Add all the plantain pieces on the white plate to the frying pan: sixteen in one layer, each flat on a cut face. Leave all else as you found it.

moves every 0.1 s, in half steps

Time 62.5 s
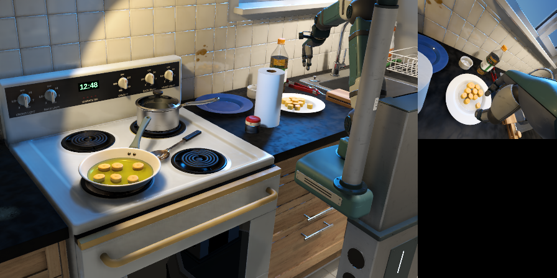C526 R611630710500600499495501600023t515521624i515573625m506543574e621555594

R556578572503510500500
R552580568501508499500
R550584566501508499500
R545580561503508500500
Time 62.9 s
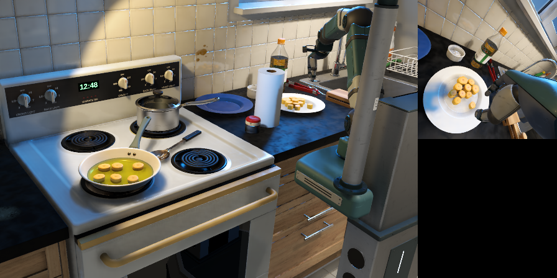C526 R622646723500600499501501600023t515521624i515573625m506543574e624565609

R539574552503506500500
R531560543500504500500
R525548534500504500500
R519532523
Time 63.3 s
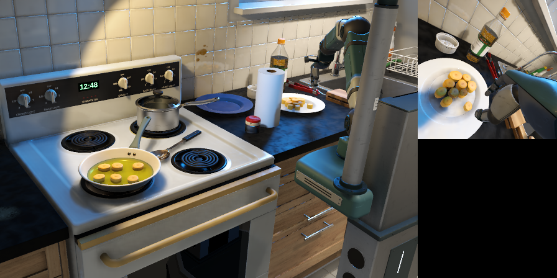C526 R628658732500600499505501600023t515521624i515573625m506543574e626575619

R513518512
R506506505
hold
hold
